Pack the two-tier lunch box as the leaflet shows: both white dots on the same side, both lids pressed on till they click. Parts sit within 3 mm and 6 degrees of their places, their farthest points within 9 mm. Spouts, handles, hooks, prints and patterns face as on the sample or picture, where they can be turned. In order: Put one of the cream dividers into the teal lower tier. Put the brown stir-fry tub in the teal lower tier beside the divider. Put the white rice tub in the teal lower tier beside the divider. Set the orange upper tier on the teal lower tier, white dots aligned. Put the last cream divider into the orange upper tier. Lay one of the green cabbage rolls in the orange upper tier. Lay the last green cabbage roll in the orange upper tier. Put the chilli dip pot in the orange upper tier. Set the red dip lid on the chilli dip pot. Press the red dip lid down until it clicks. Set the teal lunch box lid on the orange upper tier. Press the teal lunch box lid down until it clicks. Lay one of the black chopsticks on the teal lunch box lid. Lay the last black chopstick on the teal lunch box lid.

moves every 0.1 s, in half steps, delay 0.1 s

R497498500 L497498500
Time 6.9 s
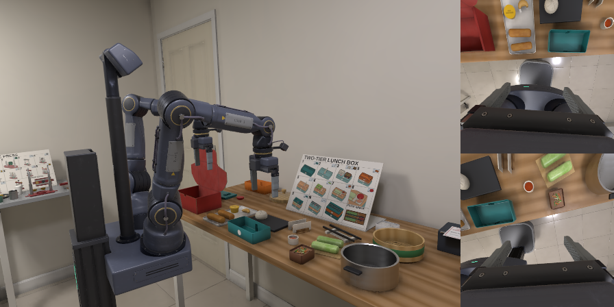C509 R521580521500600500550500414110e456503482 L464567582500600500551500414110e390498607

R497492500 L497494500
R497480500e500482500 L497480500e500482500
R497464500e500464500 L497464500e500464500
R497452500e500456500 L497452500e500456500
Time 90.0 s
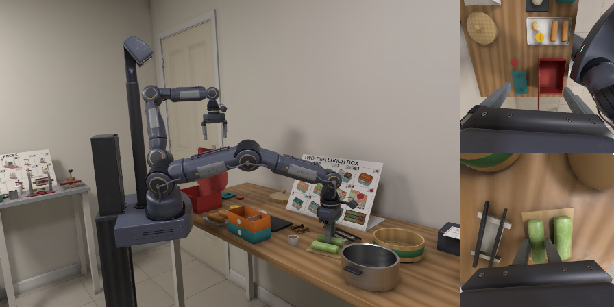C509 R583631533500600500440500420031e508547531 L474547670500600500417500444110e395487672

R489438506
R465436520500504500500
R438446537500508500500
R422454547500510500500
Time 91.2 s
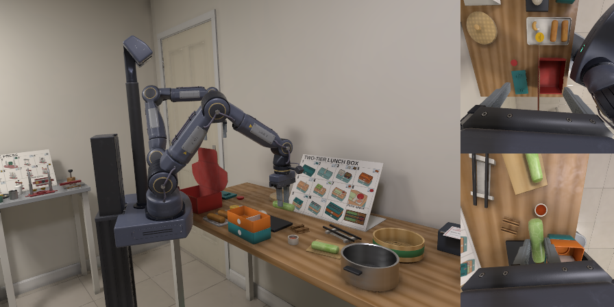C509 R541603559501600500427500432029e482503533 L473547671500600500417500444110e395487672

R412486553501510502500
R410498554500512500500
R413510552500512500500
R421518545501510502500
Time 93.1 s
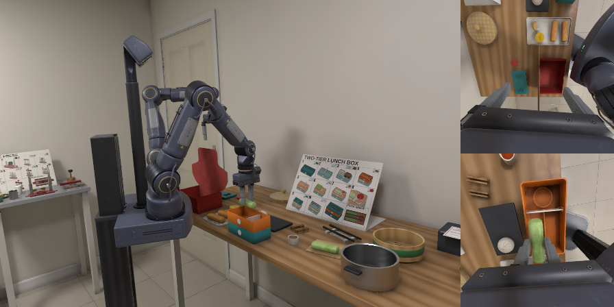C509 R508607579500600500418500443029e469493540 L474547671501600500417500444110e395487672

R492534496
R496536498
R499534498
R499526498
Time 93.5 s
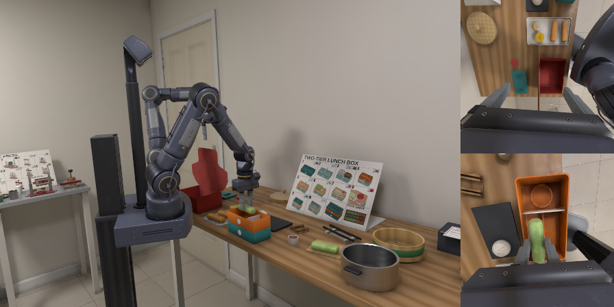C509 R507614578500600500418500443029e472495542 L474547671501600500417500444110e395487672

R499522498
R497520500
R500518500
R499516498
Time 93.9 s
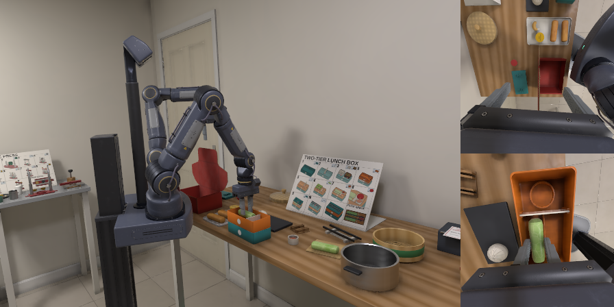C509 R507619578500600500418500443029e476497545 L474547671501600500417500444110e395487672

R499508498
R497502500
hold
hold
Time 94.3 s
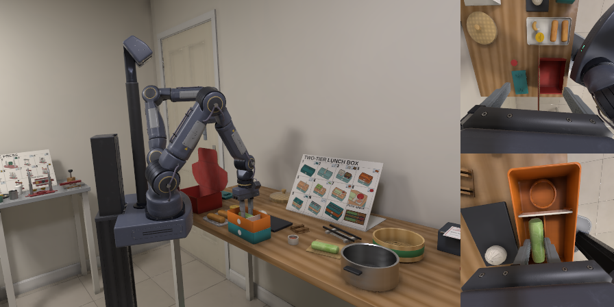C509 R507622578500600500418500443029e477498546 L473547671501600500417500444110e395487672

R499500498500500500506
hold
hold
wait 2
R497496500503500497500
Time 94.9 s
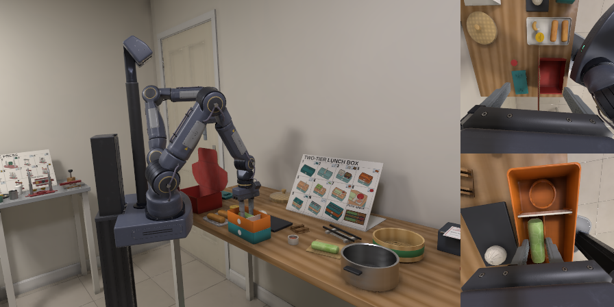C509 R507622578500600500418500443035e477498546 L474547671501600500417500444110e395487672

R497494500505500493500
R499492498508500488500
R499490498510500487500
R497492500508500488500
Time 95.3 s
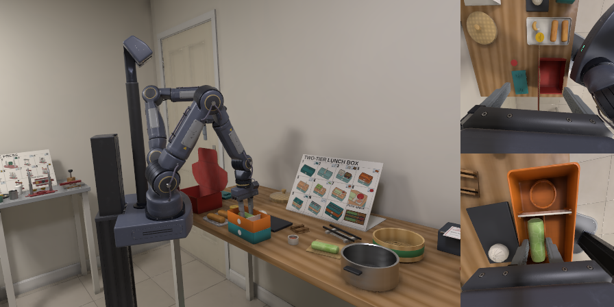C509 R507621578506600505418508443035e475496545 L474547671501600500417500444110e395487672

R497494500507500489500
hold
hold
R500498500
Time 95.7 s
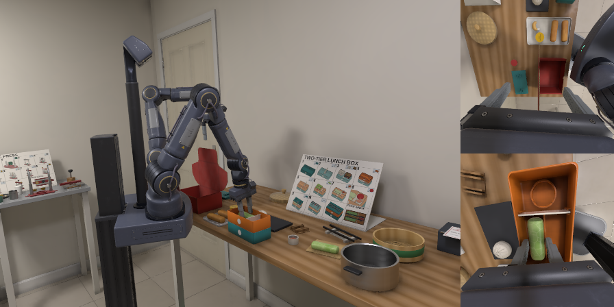C509 R507620578512599509419515443035e472494544 L473547671501600500417500444110e395487672

R500498500500500500490
hold
hold
hold
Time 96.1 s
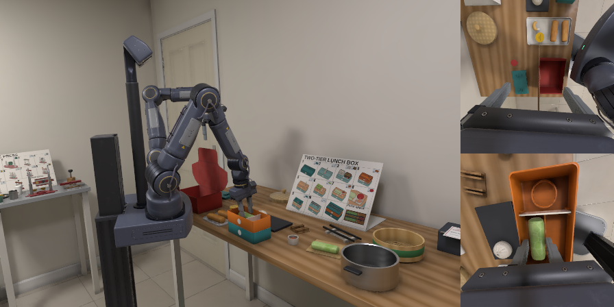C509 R507620578512599509419515443034e472495544 L474547671501600500417500444110e395487672

hold
hold
R500500500
R504500502
R504500502
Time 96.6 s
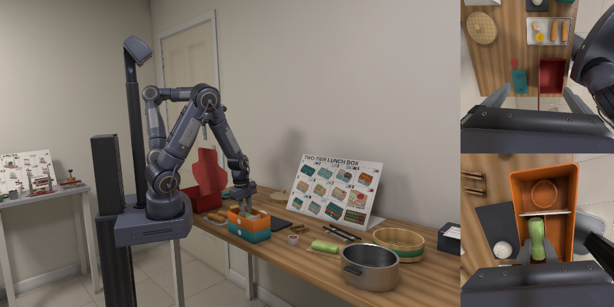C509 R508620579512599509419515443025e472495544 L473547671501600500417500444110e395487672

R501500502
hold
hold
R496486498497500503500
R495470497495500507500
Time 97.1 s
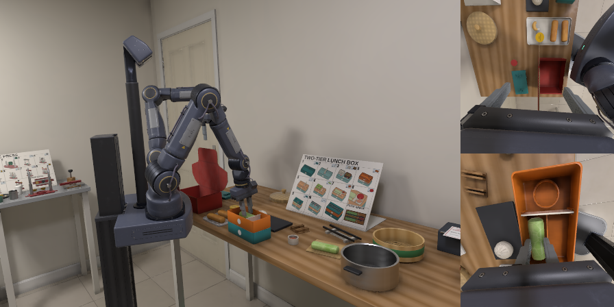C509 R508620579512599508419514443025e473495544 L473547671501600500417500444110e395487672

R493450495492500512500e483490470
R496440488490500516500
R522448470492496512500
R550468450495492507516
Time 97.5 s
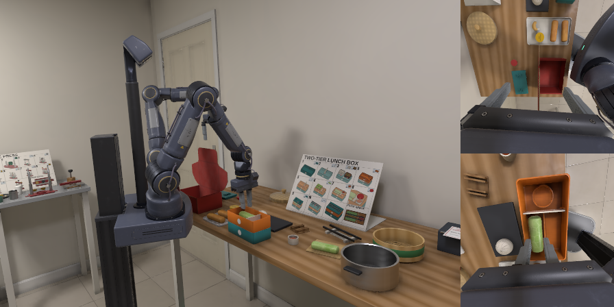C509 R507610578504600503418504443025e469493539 L473547671501600500417500444110e395487672

R570484436498490504500
R577494433498488501500
R580502433500488500500
R578504435500490500500
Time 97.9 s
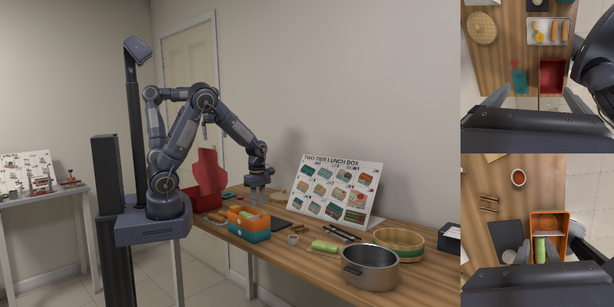C509 R521606565500600500423500437037e472495533 L474547671501600500417500444110e395487672

R580506433499490498500
R578510435499488498500
R577516436499488498500
R577520436500490500500
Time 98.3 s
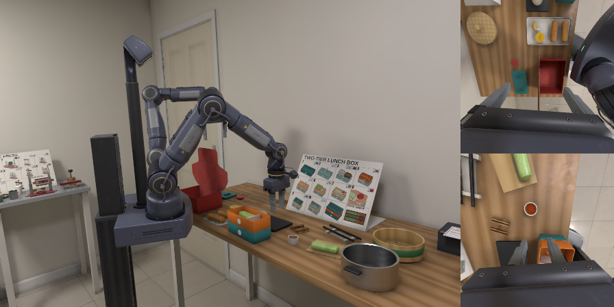C509 R539607551500600500428500430041e480502529 L474547671501600500417500444110e395487672

R577524436500490500500
R577528436499488498500
R575530440500488497500
R572530442500490497500
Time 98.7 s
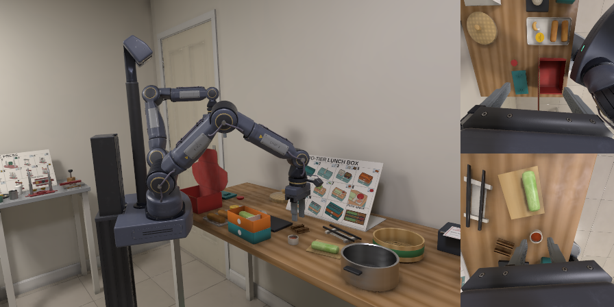C509 R556613537499600500434500425041e491513526 L474547670501600500417500444110e395487672

R566528445499492498500
R558524451499492498500
R542518466499494498500
R527512479499496498500
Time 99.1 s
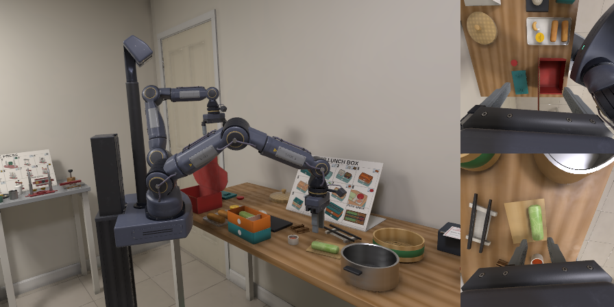C509 R571619525500600500440500420041e500528523 L474547670501600500417500444110e395487672

R512504490
hold
hold
hold
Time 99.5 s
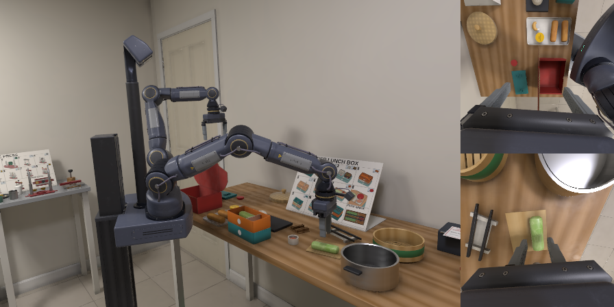C509 R575621522500600500441500419041e502533523 L474547670501600500417500444110e395487672

hold
R498498501
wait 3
R497510503
R497522503
R496536501
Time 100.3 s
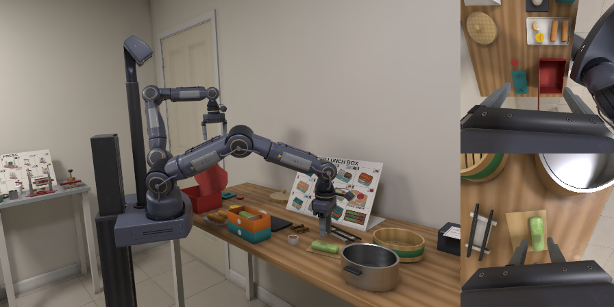C509 R575622522500600500441500419041e502533523 L474547670501600500417500444110e395487672

R497540500
R496538501
R498528501502500499497
R497516500
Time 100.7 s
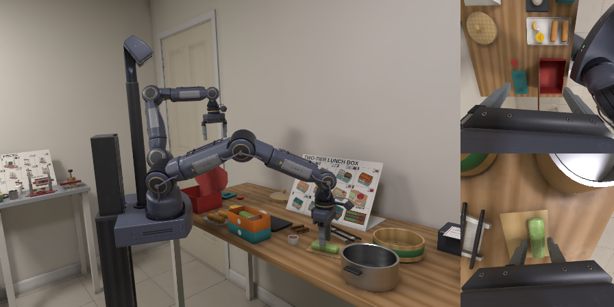C509 R575630522500600500441500419041e504537523 L474547670500600500417500444110e395487672

R498508501500500500500
R498502501
R498500501500500500497
hold
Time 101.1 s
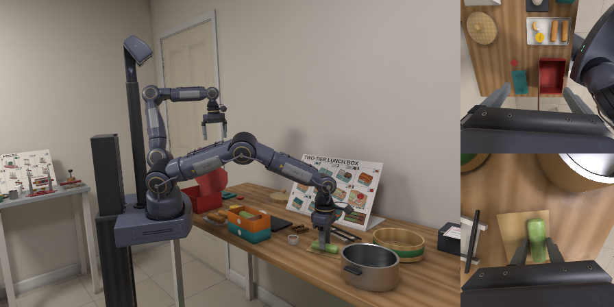C509 R575633523500600500441500419038e504539523 L474547670501600500417500444110e395487672

R497496500500500500497
hold
hold
R498484501
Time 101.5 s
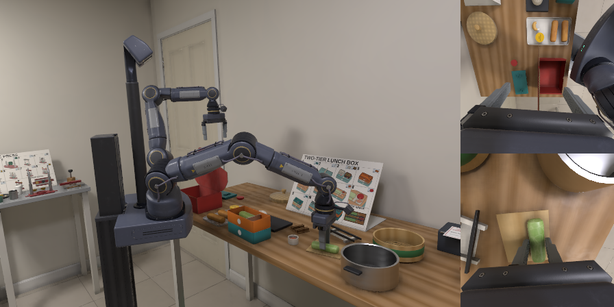C509 R575633522500600500441500419032e504539523 L474547670501600500417500444110e395487672

R498468501500500500497
R496448501500502500496e486474496
R488434507e481460495
R463430522500504500500
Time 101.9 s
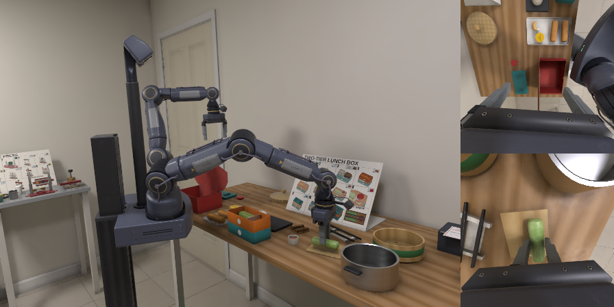C509 R574627523500600500441500419030e503536523 L474547670500600500417500444110e395487672

R437436540500506500500
R424444549500508500500
R420446554500510500500
R420448554500510500500
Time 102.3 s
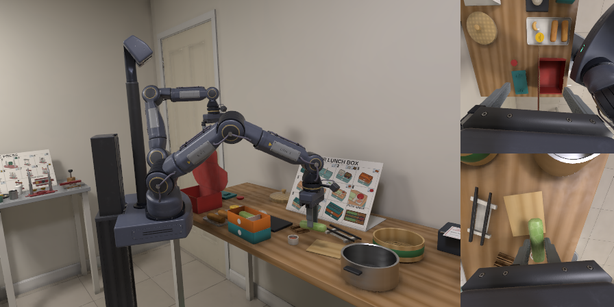C509 R563613530500600500437500422029e493518523 L473547670500600500417500444110e395487672

R417450554500510500500
R414456556501512502500
R411464559501512502500
R413476557500510500500
